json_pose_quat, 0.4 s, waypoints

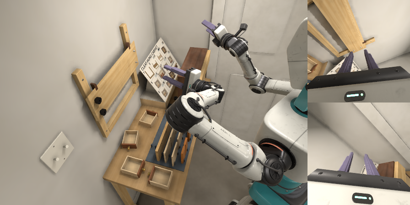R 655 -148 565, 96 -27 0, -14 -52 -84, 45. L 589 185 476, 98 19 1, 5 -27 96, 44. Base. Camera -25 630 1040, 62 -35 -70, -59 -80 -11
{"right": {"position": [0.655, -0.148, 0.565], "rotation": [0.250, -0.567, 0.419, -0.663], "gripper": 0.045}, "left": {"position": [0.589, 0.185, 0.476], "rotation": [0.370, 0.519, 0.477, 0.605], "gripper": 0.044}, "base": [0.000, 0.000, 0.000]}

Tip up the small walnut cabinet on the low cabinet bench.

{"right": {"position": [0.658, -0.151, 0.562], "rotation": [0.249, -0.568, 0.420, -0.662]}, "left": {"position": [0.593, 0.183, 0.474], "rotation": [0.369, 0.520, 0.478, 0.604]}, "base": [0.085, -0.006, -0.142]}
